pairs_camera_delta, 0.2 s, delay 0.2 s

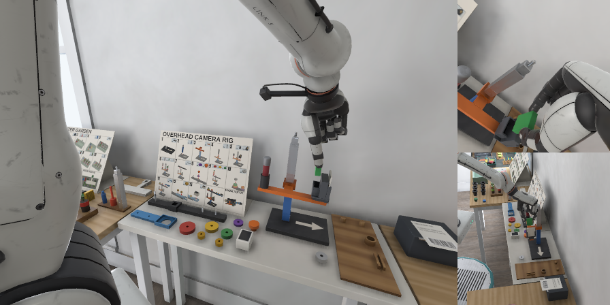R 250 12 569, 21 94 28, 38 -34 86, 16, tips 22 40 176, 22 91 178, 9 64 89, -14 61 79, -31 60 72. Camera 481, 1 -95 -31

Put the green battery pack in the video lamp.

position x=+1 y=+2 z=+3 rotation rx=-1.9 ry=+1.4 rz=+0.6 grip=-15 thumb thumb_x=+2 thumb_y=+14 thumb_z=-3 index index_x=+2 index_y=-14 index_z=-4 middle middle_x=+0 middle_y=+0 middle_z=+0 ring ring_x=+0 ring_y=+0 ring_z=+0 little little_x=+1 little_y=+0 little_z=+0
